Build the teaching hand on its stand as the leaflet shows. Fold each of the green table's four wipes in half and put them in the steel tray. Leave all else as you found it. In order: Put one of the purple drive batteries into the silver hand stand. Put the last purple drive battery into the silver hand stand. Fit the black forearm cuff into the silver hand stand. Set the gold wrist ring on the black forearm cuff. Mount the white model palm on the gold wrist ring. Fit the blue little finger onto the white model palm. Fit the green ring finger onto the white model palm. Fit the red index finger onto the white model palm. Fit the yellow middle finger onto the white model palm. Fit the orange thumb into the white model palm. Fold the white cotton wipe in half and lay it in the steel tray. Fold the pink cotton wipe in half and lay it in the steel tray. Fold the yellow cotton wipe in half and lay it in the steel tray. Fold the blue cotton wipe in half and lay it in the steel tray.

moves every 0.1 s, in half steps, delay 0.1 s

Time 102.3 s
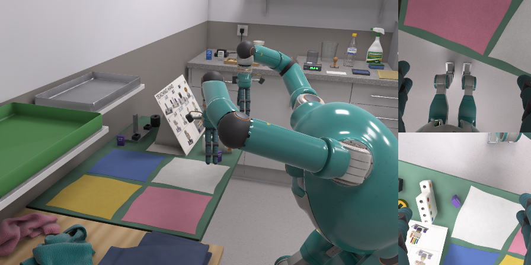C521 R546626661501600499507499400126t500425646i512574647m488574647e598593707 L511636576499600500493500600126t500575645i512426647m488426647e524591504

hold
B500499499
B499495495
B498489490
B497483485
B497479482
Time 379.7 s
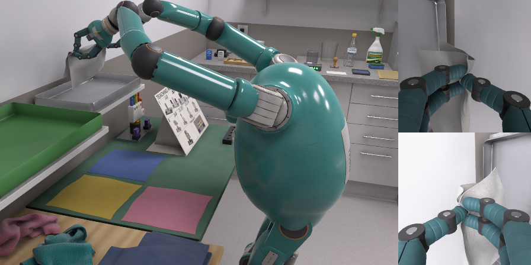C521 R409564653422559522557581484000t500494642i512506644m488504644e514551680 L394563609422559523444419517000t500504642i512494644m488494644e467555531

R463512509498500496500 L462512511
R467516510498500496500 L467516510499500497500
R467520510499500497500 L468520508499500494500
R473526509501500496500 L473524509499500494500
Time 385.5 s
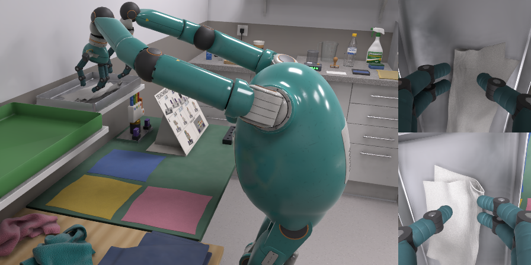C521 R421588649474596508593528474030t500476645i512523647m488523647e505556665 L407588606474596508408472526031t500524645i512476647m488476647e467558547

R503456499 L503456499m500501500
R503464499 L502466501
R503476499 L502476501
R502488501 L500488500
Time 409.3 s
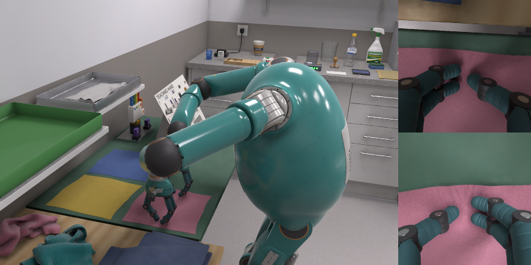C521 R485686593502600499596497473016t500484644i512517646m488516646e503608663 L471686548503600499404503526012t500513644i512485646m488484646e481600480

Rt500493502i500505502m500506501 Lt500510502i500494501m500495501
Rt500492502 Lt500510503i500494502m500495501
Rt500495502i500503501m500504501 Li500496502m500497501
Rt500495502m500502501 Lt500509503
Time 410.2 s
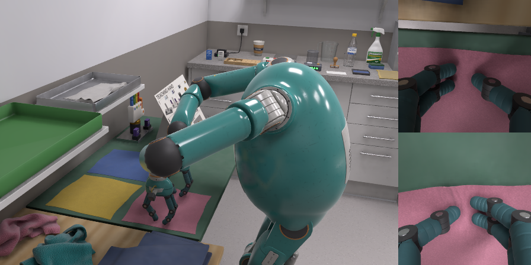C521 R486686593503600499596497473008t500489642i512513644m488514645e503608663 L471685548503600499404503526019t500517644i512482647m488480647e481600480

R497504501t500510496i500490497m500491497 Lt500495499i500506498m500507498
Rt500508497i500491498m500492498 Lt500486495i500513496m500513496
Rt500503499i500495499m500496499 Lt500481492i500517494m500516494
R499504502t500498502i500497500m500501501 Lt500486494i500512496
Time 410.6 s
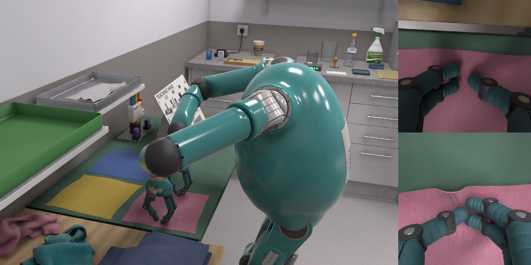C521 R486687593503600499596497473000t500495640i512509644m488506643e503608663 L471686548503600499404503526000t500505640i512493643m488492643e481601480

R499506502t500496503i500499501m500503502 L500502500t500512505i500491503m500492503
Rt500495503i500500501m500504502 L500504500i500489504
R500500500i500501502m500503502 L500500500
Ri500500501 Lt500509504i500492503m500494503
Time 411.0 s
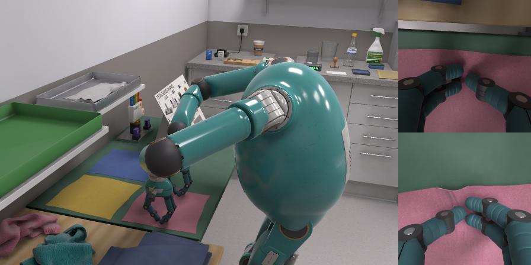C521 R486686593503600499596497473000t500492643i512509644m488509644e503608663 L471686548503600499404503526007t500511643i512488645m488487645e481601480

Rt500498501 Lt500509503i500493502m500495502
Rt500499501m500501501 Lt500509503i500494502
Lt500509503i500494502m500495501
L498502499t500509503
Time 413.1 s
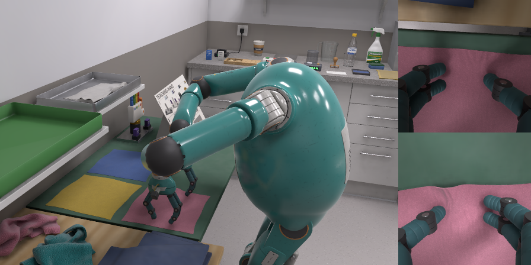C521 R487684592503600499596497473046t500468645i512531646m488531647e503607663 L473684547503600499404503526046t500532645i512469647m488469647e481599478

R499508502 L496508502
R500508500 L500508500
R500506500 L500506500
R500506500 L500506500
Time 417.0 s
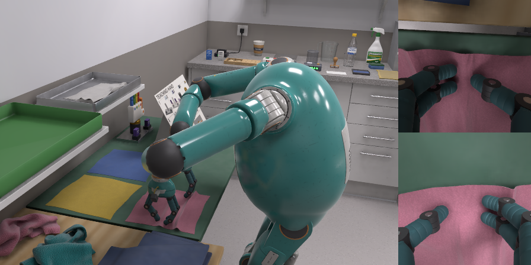C521 R487686592502600500596498473040t500471646i512529647m488528647e503608663 L473686548501600499404501526000t500506638i512489641m488490642e482601479

R496508502i500495500m500497500 L498502499t500518507i500487505m500487505
Rt500501500m500497499 L497504501t500522509
R498500499500500500500 L500500500
Ri500494499m500497499 Lt500513504i500488503m500489503
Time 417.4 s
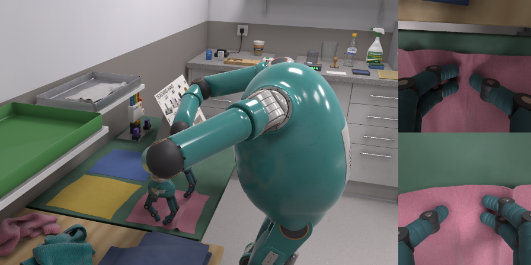C521 R487686592502600500596498473038t500472646i512527647m488525646e503608663 L473686548501600500404501526018t500517643i512482645m488482645e482601479

Rt500501500i500495499m500500501 Lt500512504i500490503m500490503
R500502500i500500499m500501501 Lt500512503i500491502m500491502
Ri500502500m500501500 Lt500511503i500492503m500492502
Lt500511502i500493502
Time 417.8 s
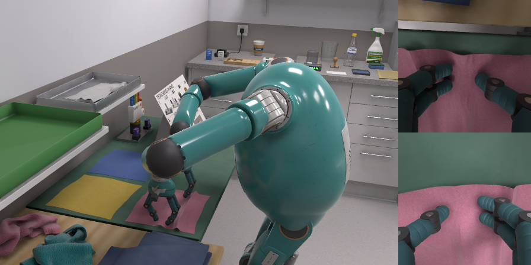C521 R487686592502600500596498473036t500472646i512524646m488525647e503608663 L473685548501600500404501526029t500522645i512477646m488476647e482601479

R500502500t500502500i500501501m500499500 Lt500509502i500495502m500496501
R500506500 Lt500504501i500497501m500498500
R500508500t500502499 Lt500495499i500503499m500504499
R500508500500500500500t500502499 Lt500489497i500508498m500509498
Lt500484495i500512496m500513496
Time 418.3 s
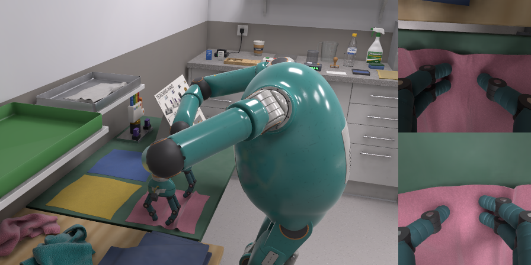C521 R487686592502600500596498473034t500474645i512525646m488525647e503608663 L473685548501600500404501526028t500522644i512477646m488478646e482601479

Rt500502500 Lt500487496i500511497m500510497
R499508502i500501500 Lt500495499i500508499m500504499
Rt500501500m500501500 Lt500501502m500500501
Lt500504503i500502502m500498502
Lt500504502i500501501
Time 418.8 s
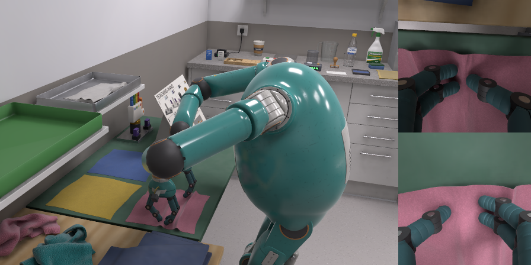C521 R487686592502600499596498473033t500475645i512525646m488525646e503608663 L473686547501600499404502526009t500511642i512484644m488486644e482601479

Ri500501501 Lt500504502i500501501m500498501
L497506501
Rt500500501 Lt500504502i500500501m500498501
Rt500504499i500498500m500497500 Lm500498501
Rt500515495i500489497m500489497 Lt500506502i500498501m500496501
Rt500524490i500482494m500481494 Lt500508502i500496501m500495501
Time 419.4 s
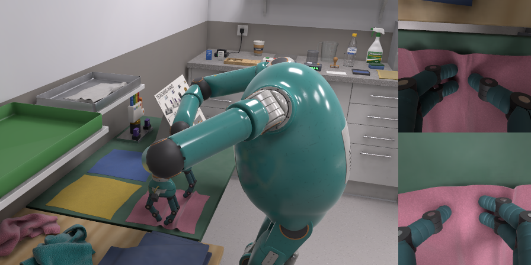C521 R487686592502600499596498473031t500476645i512524646m488525646e503608663 L473686547501600499404501526011t500513643i512484645m488485645e482601479

Rt500521491i500482494m500481494 Lt500509502m500495501
Rt500488505i500506503m500506503 Lt500510502i500495501m500494501
Rt500480508i500513505m500513505 Lt500510503i500495502m500494502
Rt500480507i500514505m500514505 Lt500510503m500494502
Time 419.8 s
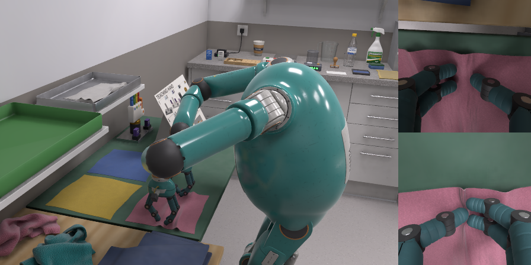C521 R487687592501600500596499473008t500488642i512513643m488512643e503608663 L473686548501600499404501526018t500517644i512482645m488482646e482601479

R500500500i500512503m500512503 L500500500t500510503i500495502
Rt500492503i500510503m500511503 Lt500510503m500495502
Rt500494502i500509502m500509502 Lt500508502m500496501
Ri500507502m500508502 Lt500507502i500497501m500499500
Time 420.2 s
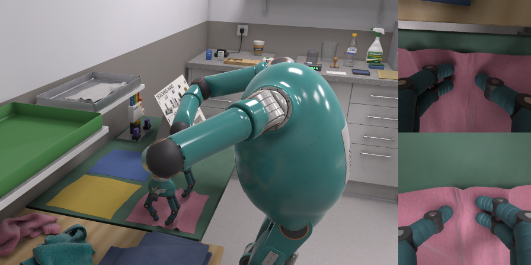C521 R487686592501600500596499473029t500476646i512522646m488522647e503608663 L473685548501600500404501526026t500522645i512479647m488478647e482600479

hold
Rm500505501
Lm500501500
Rt500503500i500499501m500499501 Lt500500501i500503500m500505499
Rt500506499i500495500m500495500 Lt500495500i500506499m500506499
R502508501t500507499i500494499m500494499 L498506499t500494500m500506500
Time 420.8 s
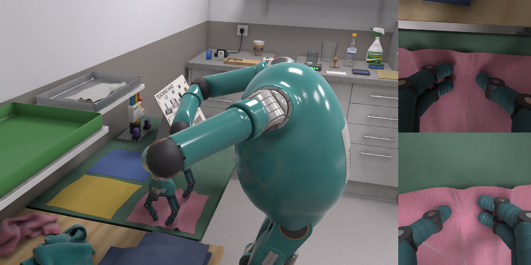C521 R487686592501600500596498473030t500476646i512523647m488523647e503608663 L473685548501600500404501526024t500522646i512480647m488481647e482600479

R500508500t500507499i500494499m500493499 Lt500494499i500506499m500505500
Rt500506500i500494500 Lt500494499i500505500m500505500
Ri500499500m500494500 L504508498t500499499i500504500m500505500
Rt500506500m500495500 Li500504500m500505500
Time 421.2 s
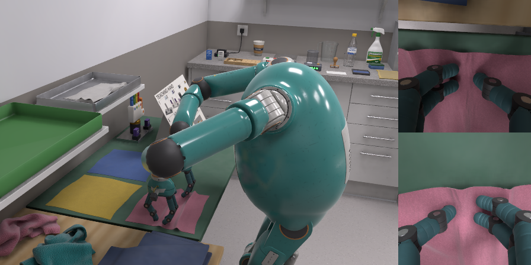C521 R487686592502600500596498473020t500482646i512522647m488517647e503608663 L472685548500600500404500526016t500519646i512486647m488487647e482600479

R499506502t500506499m500495500 Li500505500m500505500
Rt500502500m500495500 Lt500499500i500505500m500506500
Rt500500499m500495500 Lt500499500i500505500m500506500
Ri500499500m500495500 Li500506500m500506500
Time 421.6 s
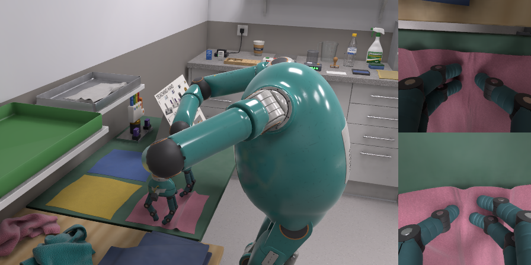C521 R487686592501600500596498473016t500484646i512523647m488511647e503608663 L473685548501600500404501526015t500521646i512489647m488490647e482600478

Rm500494500 L498506499t500499500i500506500m500501499
R497508501m500494500 Li500506500
Rt500504499i500497499m500496498 Lt500495499i500505498m500505498
R496508502t500515494i500488496m500488494 Lt500484494i500513494m500513495
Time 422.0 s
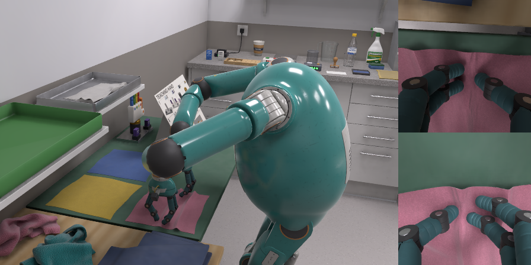C521 R488686592502600499596498474013t500485645i512521647m488509647e503608663 L473685547501600499404502526011t500520646i512492648m488492646e482600479

R496506502t500524488i500480493m500480490 Lt500475488i500521489m500521490
Rt500524486i500478491m500480489 Lt500475486i500521488m500521489
R500504500t500519489m500481491 Lt500482490i500515492
R500506500t500519489i500487495 L502502501t500507505i500495504m500495504
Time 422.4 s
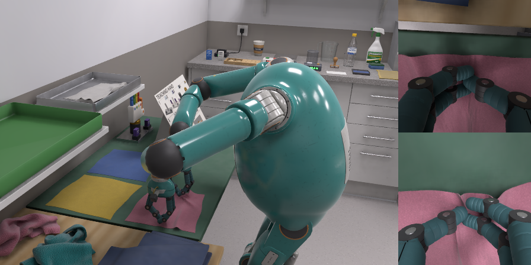C521 R487686592501600500596498473000t500495641i512509643m488503644e503608663 L472686548501600499404501526000t500507641i512503642m488504643e482601479

R500500500m500482491 L500500500t500505505i500497504m500496504
Lt500503504
Ri500487494m500481490 Lt500499502
Rt500519489 Lt500498501
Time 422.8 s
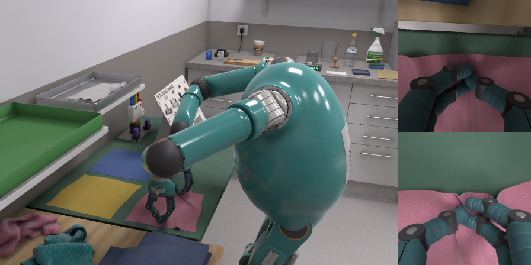C521 R487686592501600500596499473000t500496642i512509643m488502645e503608663 L472685548501600500404501526000t500508645i512501646m488500646e482601479

Lt500497501
Lt500496500
Ri500486494 L503502499t500496500
L504498498t500499500i500495500m500496500
Rt500519488 L504494498t500508500i500485500m500488500
L500490500t500504500i500492500m500495500
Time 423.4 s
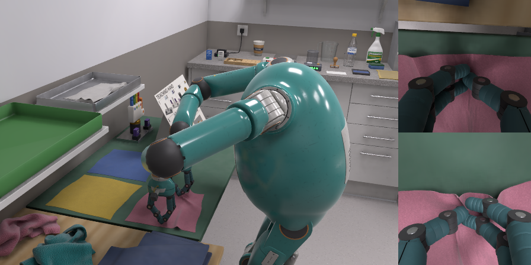C521 R487686592501600500596499473000t500496642i512509643m488502645e503608663 L473685547501600500404501526000t500508646i512495646m488495647e482600478

L497492501t500507500i500492500m500492500
L498496499t500503500i500498500m500497500
Lt500509500i500491500m500490500
Lt500511500i500489500m500488500
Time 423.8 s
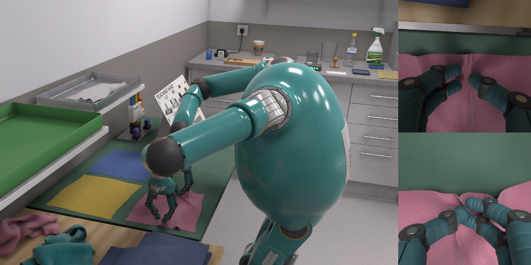C521 R487686592501600500596499473000t500496642i512509643m488502645e503608663 L472683547501600500404501526012t500515646i512487647m488487647e482599478

hold
hold
hold
Li500498500m500498500
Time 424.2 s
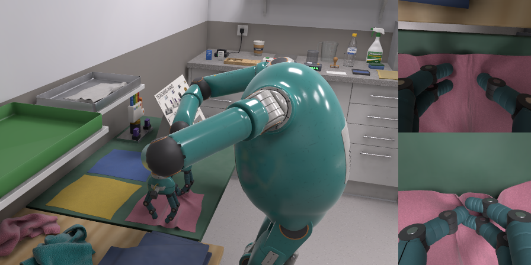C521 R487686592501600500596499473000t500496642i512509643m488502645e503608663 L472683547501600500404501526030t500524646i512477647m488477647e482599478

Lt500505500i500494500m500494500
L500502500t500501500i500499500m500499500
L500504500t500508500i500492500m500492500
hold
L500502500
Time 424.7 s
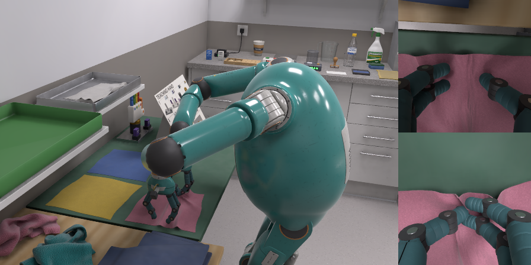C521 R487686592501600500596499473000t500496642i512509643m488502645e503608663 L472684547501600500404501526041t500530646i512472647m488472647e482600478

hold
hold
hold
L500502500
L501504503
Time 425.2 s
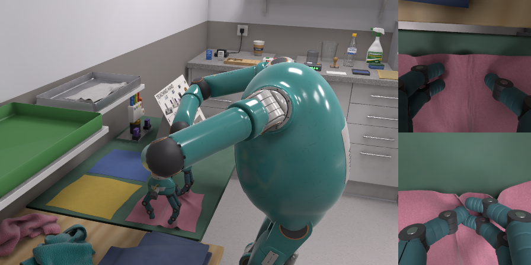C521 R487686592501600500596499473000t500496642i512509643m488502645e503608663 L472684547501600500404501526049t500533646i512468647m488468647e482600478

L501506503
L499508502
L500508500
L500508500
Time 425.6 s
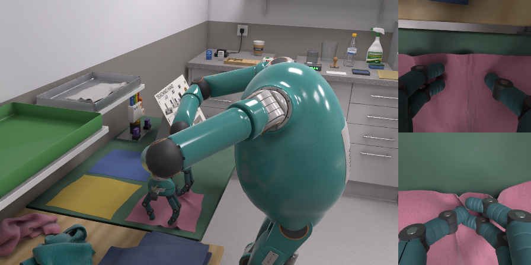C521 R487686592501600500596499473000t500496642i512509643m488502645e503608663 L472685548501600500404501526048t500533646i512468647m488468647e481601479

L500508500
hold
Li500501500
hold
R500502500
hold
Lm500501499
Li500502500
Lt500495500i500505500m500505500
L503506499499500497500
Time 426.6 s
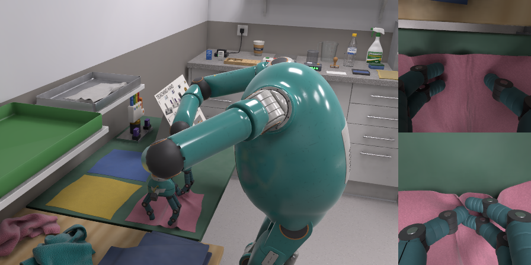C521 R487686592501600500596499473000t500496642i512509643m488502645e503608663 L472685548500600500404500526047t500533645i512467647m488469646e481601479

hold
L503506499t500500499i500505500m500505500
Lt500501500i500505500m500505500
Li500505500m500505500
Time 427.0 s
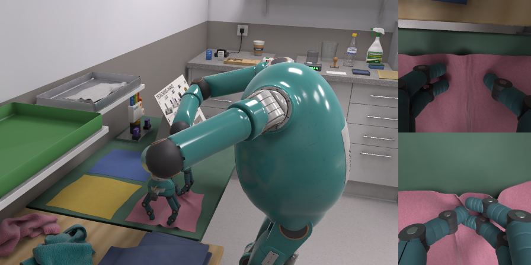C521 R487686592501600500596499473000t500496642i512509643m488502645e503608663 L472685548501600499403501526043t500533645i512471647m488475646e481601479

Li500505500m500505500
L500508500i500505500m500505500
Li500506500m500505500
Li500501500m500505500
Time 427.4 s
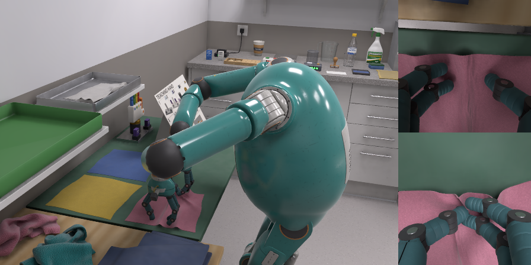C521 R487686592501600500596499473000t500496642i512509643m488502645e503608663 L472685548501600499403501526041t500533645i512472647m488481647e481601479

L500506500m500505500
Lm500505500
Lm500505500
Lm500505500
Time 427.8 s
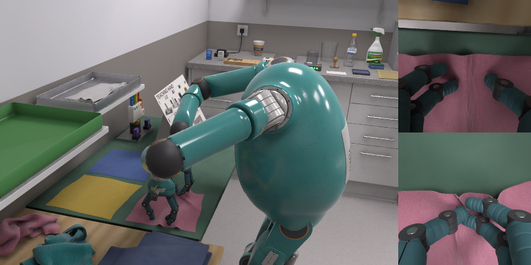C521 R487686592501600500596499473000t500496642i512509643m488502645e503608663 L472685548501600499403501526038t500533645i512471647m488486647e481601479

Lm500505500
Lm500505500
L501508498m500505500
Lm500505500
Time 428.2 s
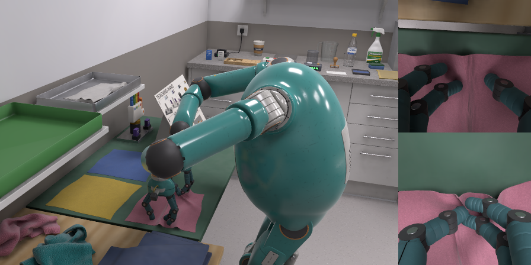C521 R487686592501600500596499473000t500496642i512509643m488502645e503608663 L472685548501600499403501526035t500533645i512471647m488491647e481601479

Lm500506500
L500506500t500498500i500502500m500502499
Lt500485497i500511497m500511495
Lt500474492i500519494m500518490
Lt500469488i500523492m500521488
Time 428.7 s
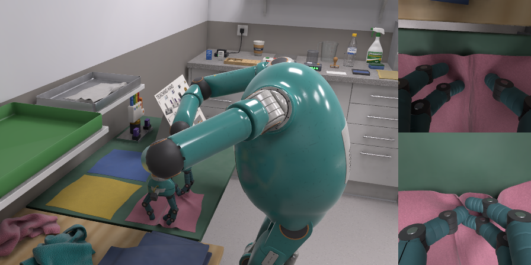C521 R487686592501600500596499473000t500496642i512509643m488502645e503608663 L472685548501600500404501526023t500527645i512478646m488498645e481601479

L501504498t500477491i500518494m500517492
L500504500t500483493i500512497m500516494
L500506500t500483493m500517493
L500506500t500482492i500506499
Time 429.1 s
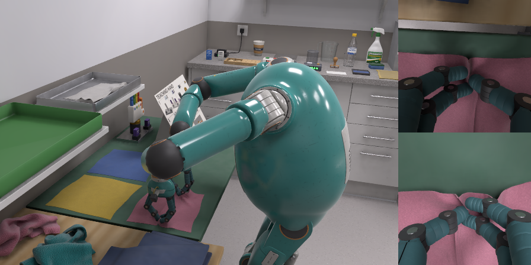C521 R487686592501600500596499473000t500496642i512509643m488502645e503608663 L472686548501600499404502526000t500514641i512497640m488504643e481601479

L500508500t500481491i500506498m500517491
Lt500480490i500507497
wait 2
R500502500 L500506500
R500498500 L500502500
R500494500 L500496500500500500500m500517490
R500488500 L500490500i500507497
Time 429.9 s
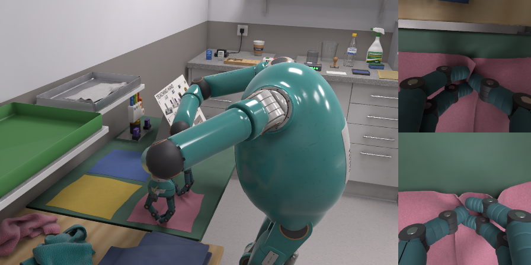C521 R487685592502600500596498473000t500496642i512509643m488502645e503608663 L472686548501600499404501526000t500514642i512498641m488504644e481601479

R500482500t500519488m500481489 L500480500
R500478500501500503500 L501476498
R500476500 L499472497t500480490
R500472500 L500470500502502501500
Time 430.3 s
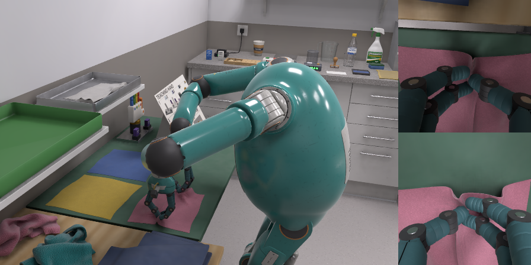C521 R487681592500600500596500473000t500496642i512509644m488502645e502605664 L473682548501600499404501526000t500513642i512498641m488504644e482598478

R500468500 L500466500
R500464500 L500462500i500507497
R500458500 L500458500
R502456501 L500456500t500480489
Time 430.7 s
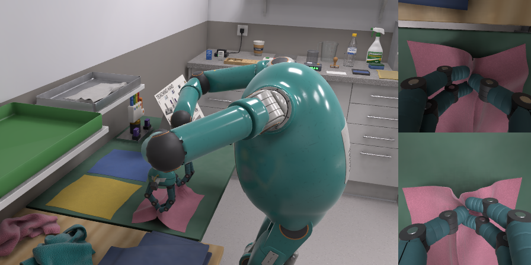C521 R487674592500600500596500473000t500496642i512509644m488502645e502600665 L473673548500600500404500527000t500513642i512498641m488504644e482593476

R500452500 L501452498498500499500
R501448498 L501450498
R500446500 L501448498
R500446500 L500446500
